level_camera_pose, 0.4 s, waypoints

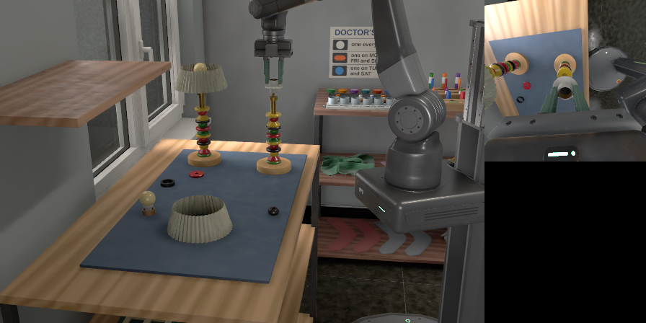R 87 398 1814, 0 100 1, 97 0 -23, 29. Base. Camera 699, -1 34 94, 100 2 0
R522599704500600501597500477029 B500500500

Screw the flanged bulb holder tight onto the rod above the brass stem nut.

R522600704500600500597500477021
